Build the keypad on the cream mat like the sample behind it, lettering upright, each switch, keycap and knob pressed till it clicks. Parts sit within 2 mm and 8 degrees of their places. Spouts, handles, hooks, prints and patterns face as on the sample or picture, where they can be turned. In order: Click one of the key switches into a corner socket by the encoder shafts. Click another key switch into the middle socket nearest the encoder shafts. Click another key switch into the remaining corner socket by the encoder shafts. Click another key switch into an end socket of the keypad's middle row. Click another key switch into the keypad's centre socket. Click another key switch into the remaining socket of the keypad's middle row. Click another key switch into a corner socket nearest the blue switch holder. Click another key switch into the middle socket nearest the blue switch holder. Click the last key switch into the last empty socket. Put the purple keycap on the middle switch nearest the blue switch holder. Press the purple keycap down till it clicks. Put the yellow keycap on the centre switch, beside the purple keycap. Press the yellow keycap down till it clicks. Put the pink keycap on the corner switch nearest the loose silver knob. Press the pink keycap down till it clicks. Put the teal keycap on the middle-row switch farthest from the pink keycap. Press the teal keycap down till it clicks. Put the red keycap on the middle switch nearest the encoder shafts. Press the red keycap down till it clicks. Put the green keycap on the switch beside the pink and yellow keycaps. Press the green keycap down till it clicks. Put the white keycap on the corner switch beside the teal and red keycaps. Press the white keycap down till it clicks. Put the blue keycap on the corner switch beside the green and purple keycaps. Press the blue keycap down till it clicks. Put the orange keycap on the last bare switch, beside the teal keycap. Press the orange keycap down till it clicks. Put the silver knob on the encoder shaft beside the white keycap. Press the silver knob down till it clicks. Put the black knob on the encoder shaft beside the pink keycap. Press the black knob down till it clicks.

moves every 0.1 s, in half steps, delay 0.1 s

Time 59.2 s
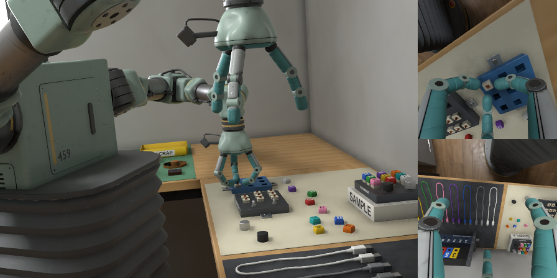C510 R513522432500600500536500593142t500418647i571541647m429541647e469477379 L510588556500600499492501600027t500522633i519489632m482489632e466523611

hold
hold
hold
Lt500495500i496502500m504502500
hold
Lt500495500i496502500m504502500
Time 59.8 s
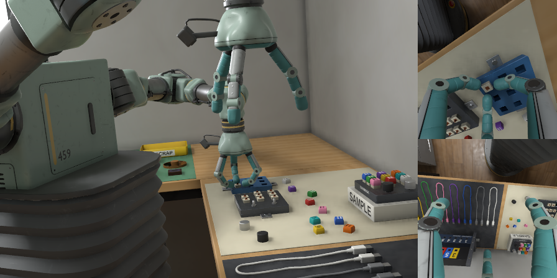C510 R513522432500600500536500593142t500418647i571541647m429541647e469477379 L510589556500600500492500600021t500518633i516490632m484491632e466523611

Lt500496500i496502500m504502500
Lt500496500i496502500m504502500
Lt500496500i496503500m504502500
Lt500496500i500501500m499500500
Lt500497497i495503496m505503496
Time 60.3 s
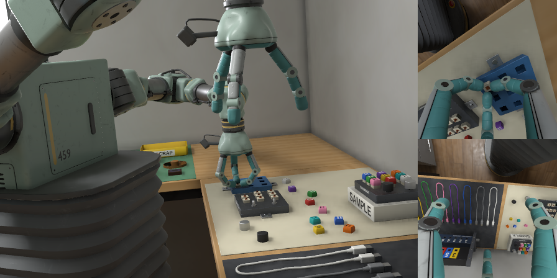C510 R513522432500600500536500593142t500418647i571541647m429541647e469477379 L510589556500600500492500600014t500514633i514492633m487492633e466523611

Lt500496496i493504495m507504495
Lt500498497i494503496m506503496
L498492500m507503496
L498482500t500497498i493503496m507504496
L499472488t500496498i492504495m508504495
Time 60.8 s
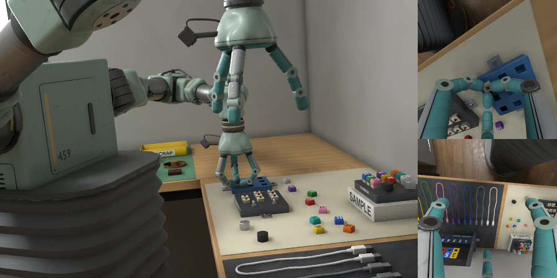C510 R513522432500600500536500593142t500418647i571541647m429541647e469477379 L510588556500600500492500600014t500514632i514493633m486492633e466523611

L500468468i491504494m509504494
L503472442t500495497i490504494m510505494
L506478420i490504493m510505493
L507486406t500494496i489505492m511505492
Re502500502 L508492402t500493496i488505492m512506492e607450444
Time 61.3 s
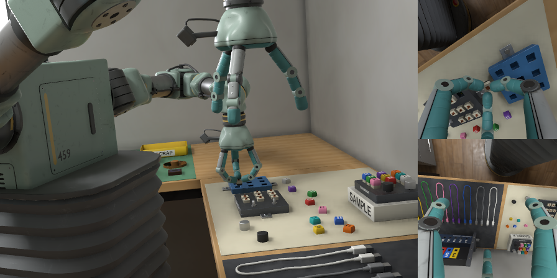C510 R513522432500600500536500593142t500418647i571541647m429541647e469477379 L511584547500600500492500600014t500514632i514493633m487493633e474520608

L505500412
L504506430t500492495i487506490m513506490
L502508452
Lt500492494i485507489m515507489
hold
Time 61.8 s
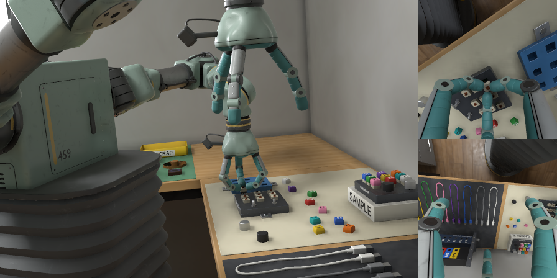C510 R513522432500600500536500593142t500418647i571541647m429541647e469477379 L512585532500600500492500600014t500514632i514493633m487493633e491512598

Lt500491494i484507488m516508488
Lt500490493i483508487m516508487
Lm517509487
Lt500489493i482508486m518509486
L498502498t500489492i481509485m518509485
L496508498t500488491i481509484m519510484
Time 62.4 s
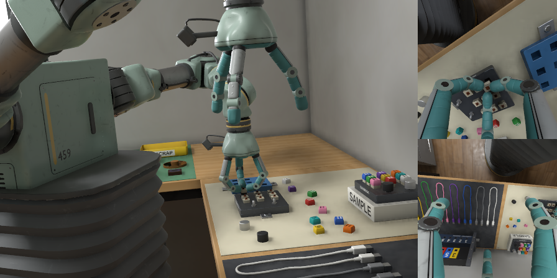C510 R513522432500600500536500593142t500418647i571541647m429541647e469477379 L512585531500600500492500600014t500513632i514493633m487492633e493512597

L496514498502498500500
L498518500t500487491i479509483m520510483
L498524500
L498528500t500486490i478510482m521511482
L496526500t500485489i479512482m521512482
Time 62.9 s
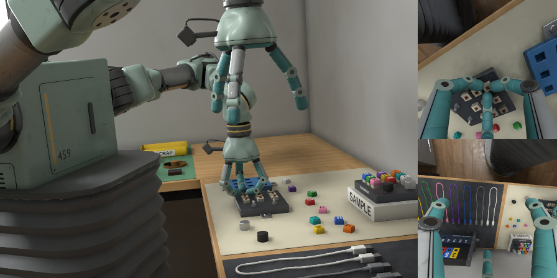C510 R513522432500600500536500593142t500418647i571541647m429541647e469477379 L512588531500600500491500600014t500513632i514493633m487493633e494513596

L498522500
L498512500t500484488i478512480m522512480e506512497
L498502500
L498498500
hold
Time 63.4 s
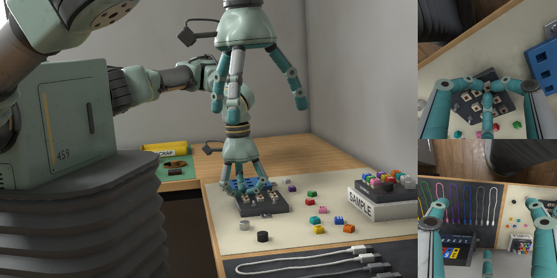C510 R513522432500600500536500593142t500418647i571541647m429541647e469477379 L512588531501600500491500600014t500514632i514493633m487493632e493514597

hold
hold
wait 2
Lt500491494i487507491m513507491
L498496498t500501500i499500500m501500500
L498492498t500502500i501499500m499499500
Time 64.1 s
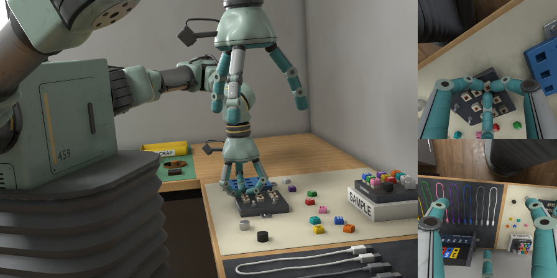C510 R513522432500600500536500593142t500418647i571541647m429541647e469477379 L512588531501600500491500600014t500514632i514493633m487493633e493514597

L498486498t500503500i503498500m497498500
L498468500t500504500i504498500m496497500
L496454500t500506500i504497500m495497500
L496458500m497498500
hold
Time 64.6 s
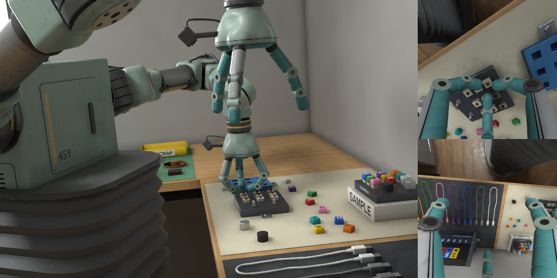C510 R513522432500600500536500593142t500418647i571541647m429541647e469477379 L512583531500600500491500600024t500520632i517490633m482490633e493513597

hold
hold
hold
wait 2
Lt500507506i506496506m494496506
Lt500523514i522487515m478487515
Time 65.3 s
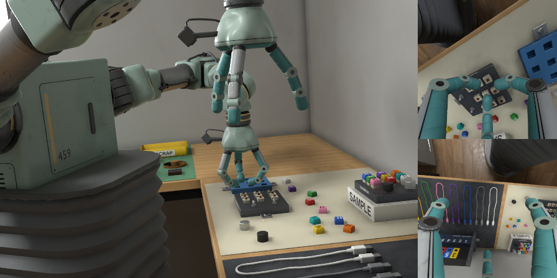C510 R513522432500600500536500593142t500418647i571541647m429541647e469477379 L512581531500600500491499600029t500523634i519489634m481489634e492512597

Lt500544515i538478515m462478515
Lt500550508i544475507m456475507
Lt500538500i533481499m467481499
hold
Li507496498m493496498
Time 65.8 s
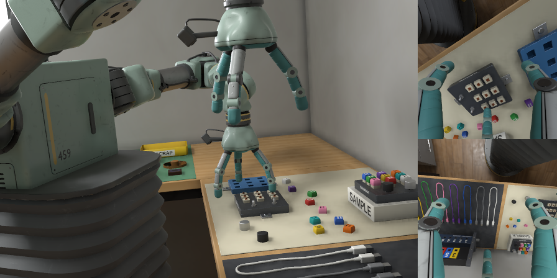C510 R513522432500600500536500593142t500418647i571541647m429541647e469477379 L512581531500600500491499600139t500579647i567461648m433461648e492512597

hold
hold
hold
L504494502t500495500i496502500m504502500
L509490505t500487500i489506500m511506500
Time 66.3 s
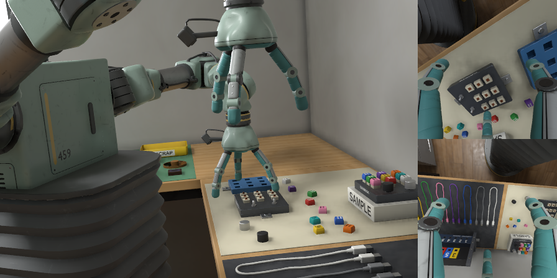C510 R513522432500600500536500593142t500418647i571541647m429541647e469477379 L512581531500600501492499600142t500581646i570459646m430460646e492512597

L519490510498500500500t500487500i489506500m511506500
L526490515t500490500i490506500m510506500
L532492518t500494500i490506500m510506500
L534494518t500496500i490506500m511506500
L536496518t500496500i490506500m510506500
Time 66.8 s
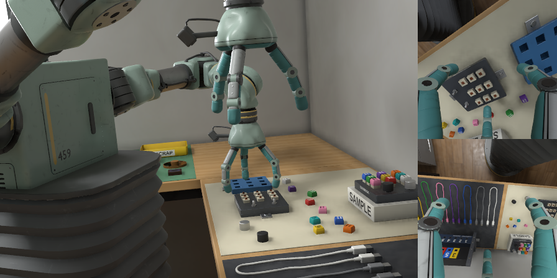C510 R513522432500600500536500593142t500418647i571541647m429541647e469477379 L518580534500600499492501600109t500565647i553469647m447469647e491513598

L536496518t500494500i490506500m510506500
L536498520t500492500i490506500m510506500
L536498520t500491500i490506500m510506500
L536498520t500491500i490506500m510506500
L536498518t500491500i490506500m510506500
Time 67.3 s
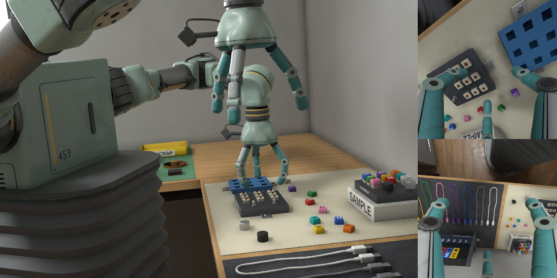C510 R513522432500600500536500593142t500418647i571541647m429541647e469477379 L525580538499600499492500600082t500555647i540477647m460477647e491513598

L536500518t500491500i490506500m510506500
L536502518t500489500i489506500m511506500
L536502518t500488500i489506500m511506500
L536502518t500488500i490506500m510506500
L536504518t500488500i495503500m505503500
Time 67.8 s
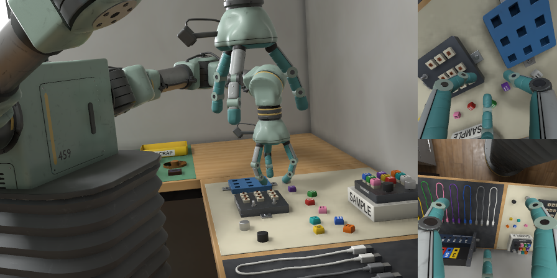C510 R513522432500600500536500593142t500418647i571541647m429541647e469477379 L533581542499600500491500600048t500539647i525486647m475486647e491513598

L534508520t500488500i496502500m504502500
L534510520t500494500
L532512520t500489496i483510492m517510492
L532512518t500497500i499501500m501500500e513494490
L530512516t500490497i489506495m510506495
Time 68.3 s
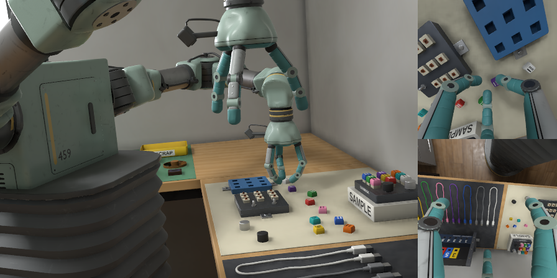C510 R513522432500600500536500593142t500418647i571541647m429541647e469477379 L541583546499600500491500600020t500523645i513492644m487492644e493513597

L525510511t500481491i481511487m519511487
L517510508t500501501i506496502m494497502
L507506505
hold
hold
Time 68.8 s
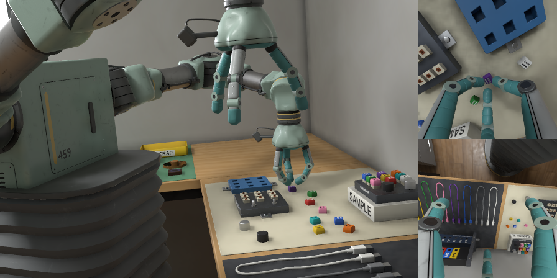C510 R513522432500600500536500593142t500418647i571541647m429541647e469477379 L545586548500600500492500600021t500520645i515491645m485492645e495512595

hold
hold
L496510500500496498500
L496522500500492498500
L496522500
L496512500500494500500
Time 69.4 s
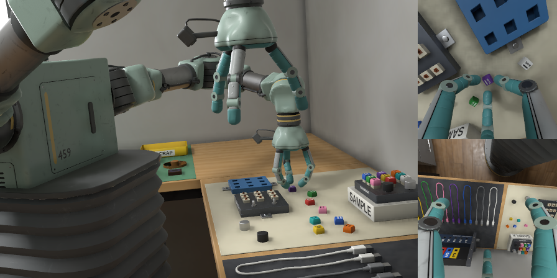C510 R513522432500600500536500593142t500418647i571541647m429541647e469477379 L545587548500600500490500599028t500523646i519489646m481489646e495513595

hold
hold
hold
Lt500496500i497502500m503501500
Lm504502500
Lt500496500i496502500
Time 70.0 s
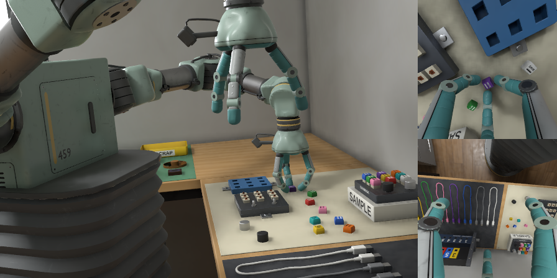C510 R513522432500600500536500593142t500418647i571541647m429541647e469477379 L545589548500600500487500599028t500522646i519489646m481489646e495514595

Lt500496500i496502500m504502500
Lt500496500i496502500m504502500
Lt500496500i496503500
Lt500498499i498502499m502501499
Lt500495497i493504496m506504496
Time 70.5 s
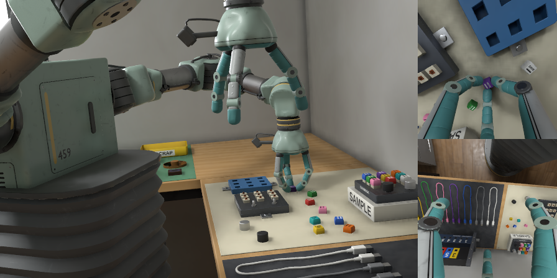C510 R513522432500600500536500593142t500418647i571541647m429541647e469477379 L545589548500600500487500599018t500517647i515491647m485492647e495514595

Lt500494497i492505495m508505495
L498490500
L496482498502504500500i493504496
L489474493502516500500m507503497
L480472485500534500500
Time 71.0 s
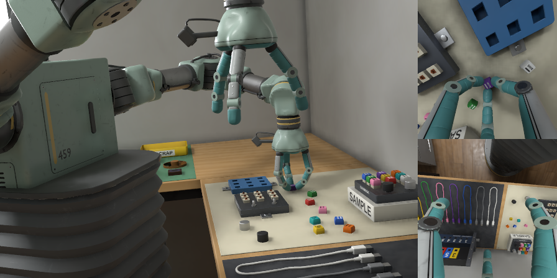C510 R513522432500600500536500593142t500418647i571541647m429541647e469477379 L545588548500600500488500599016t500516646i514492646m486493646e495513595

L468470478500558500500
L459472471500576500500
L451474468500588500500
L450476466500592500500
L448478466500592500500e498486500
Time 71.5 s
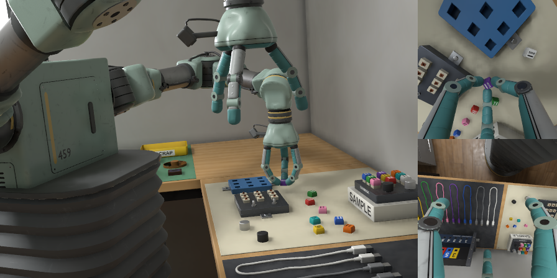C510 R513522432500600500536500593142t500418647i571541647m429541647e469477379 L538583543500600500533500594016t500516646i514492646m486492646e493512596

L448480464500592500500
L446482463500594500500
L446484463500594500500
L448488466500594500500
L451492468500592500500
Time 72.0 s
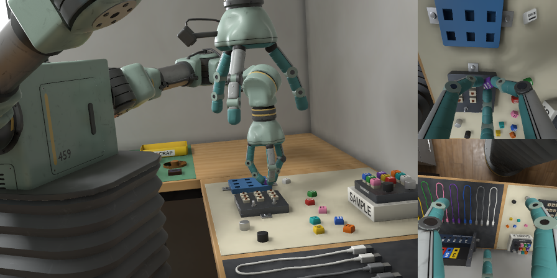C510 R513522432500600500536500593142t500418647i571541647m429541647e469477379 L527580535500600500587500549016t500516646i514492646m486492646e493510596

L459496473500580500500
L468502478500564500500
L479502487500540502500
hold
L494498497
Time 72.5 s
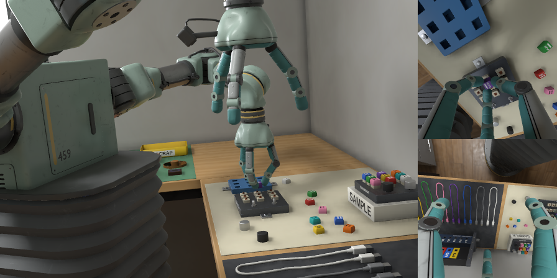C510 R513522432500600500536500593142t500418647i571541647m429541647e469477379 L521580532500600500600500509016t500516646i514492646m486492646e494509596

L496498498500502500500
hold
L498496500
L498496500
L498498500500498498500
L496504500500494498500
L494508499
L494512499
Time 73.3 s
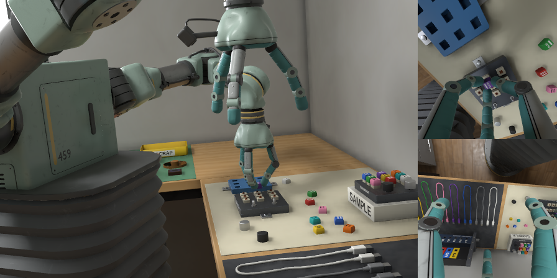C510 R513522432500600500536500593142t500418647i571541647m429541647e469477379 L521581532500600500600500509016t500516646i514492646m486492646e494510596

L496510500500498500500
hold
hold
hold
hold
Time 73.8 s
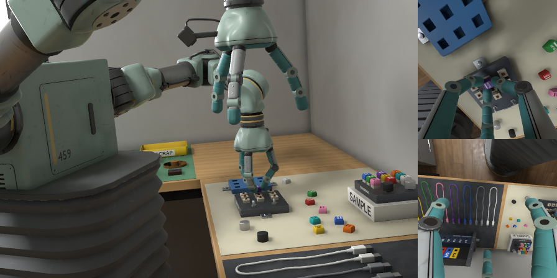C510 R513522432500600500536500593142t500418647i571541647m429541647e469477379 L520583532500600500599500511016t500516646i514492646m486492646e494510596

Lt500497499i496502499m503502499
L498496498t500501500i499500500m500501500
Lt500502500i501499500m499499500
L498494498t500503500i502499500m498499500
L498484500t500503500i503498500m497498500e500488500
L496474500
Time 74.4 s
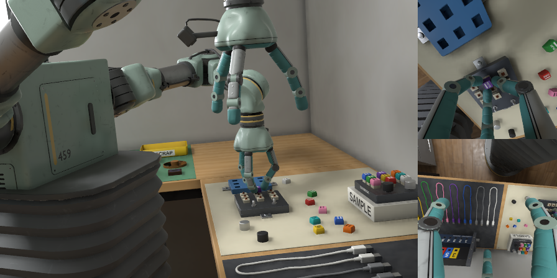C510 R513522432500600500536500593142t500418647i571541647m429541647e469477379 L521582531500600500599500511020t500518646i516491647m485491646e494510595

L496476500t500502500
Lt500502500i501500500m498499500
Li501500500
Lm499499500
hold
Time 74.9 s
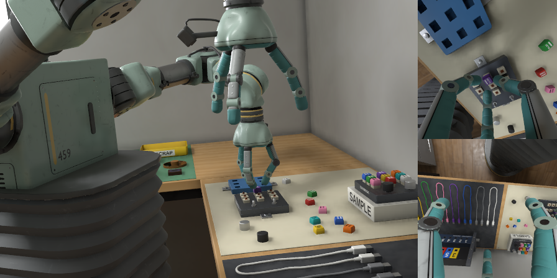C510 R513522432500600500536500593142t500418647i571541647m429541647e469477379 L520579532500600500599500511027t500522646i519489647m481489646e494509596

hold
Lt500495500i495503500m504502500
hold
Lt500495500m504502500
Lt500495500i495503500m504503500
Lt500495500i495503500m504503500
Lt500495500i495503500m504503500
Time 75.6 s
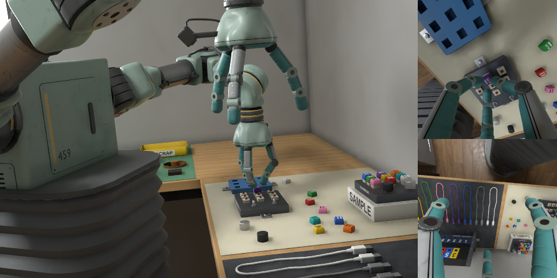C510 R513522432500600500536500593142t500418647i571541647m429541647e469477379 L520579532500600500599500511016t500516647i513492647m485491647e494509596

Lt500495500i495503500m505502500
Lt500495500i495503500m505502500
Lt500495500i495503500m505502500
Lt500495500m505503500
L498506500i497502499m505503500
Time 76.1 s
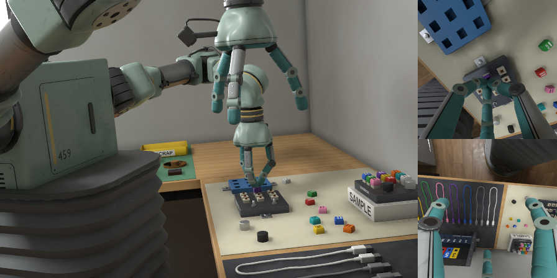C510 R513522432500600500536500593142t500418647i571541647m429541647e469477379 L520579532500600500599500511001t500508647i507496648m492495647e494509596

L498524500t500495498i493504496m506504497
L498532500t500494497i492505496m506504496
hold
L498518500t500479487i474515481m524514482
L498502500t500465473i460523458m538522460
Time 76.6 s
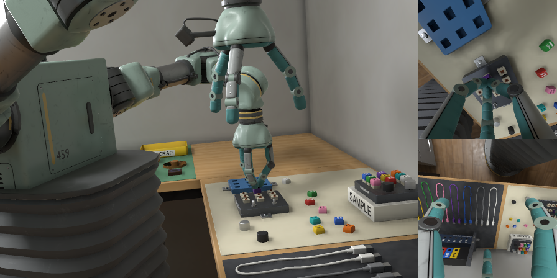C510 R513521432500600500536500593142t500418647i571541647m429541647e469477379 L520580531501600500599499511000t500508648i506497647m493497647e494509596

L498492500t500459462i455526441m543525443
Li456525442m543524444
L494490499
Lt500461464i457525443m542524445
hold
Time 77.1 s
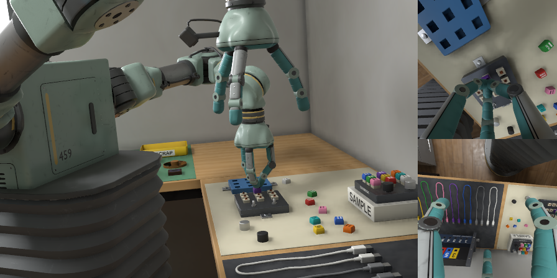C510 R514522432500600500536500593142t500418647i571541647m429541647e469477379 L521580531500600500599500511000t500506646i504497646m495498646e494509596

hold
L508494481t500462465i458525444m542523446
L517490460t500472477i466520463m534519464
L531490429500502500500t500496494i491506490m510505490
L541492406t500515500i513492500m488493500
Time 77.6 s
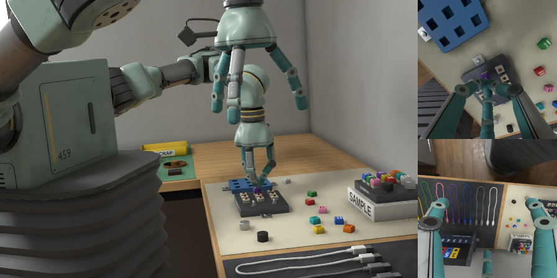C510 R513522433500600500536500593142t500418647i571541647m429541647e469477379 L522579528500600500599500511000t500506646i504498646m495498646e499507591

L548498389500504500500t500516501i516490501m485491501
L550502381t500514502e588474388
L550506381i508495502
L550510381500502500500t500502500
L550514381
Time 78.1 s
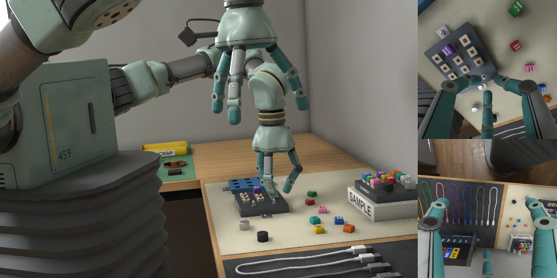C510 R514522432500600500536500593142t500418647i571541647m429541647e469477379 L531579508500600501600500509029t500523647i519489647m481490646e513502574

L550518381498504498500
L550520385498504498500t500499500m501500500
L547522395
L539522412
L528518433
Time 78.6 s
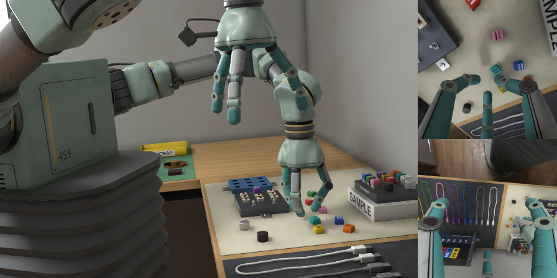C510 R513522432500600500536500593142t500418647i571541647m429541647e469477379 L543584483500600501600500507029t500522646i520488647m480489646e526505546

L515512459500502500500
hold
hold
L498498498
hold
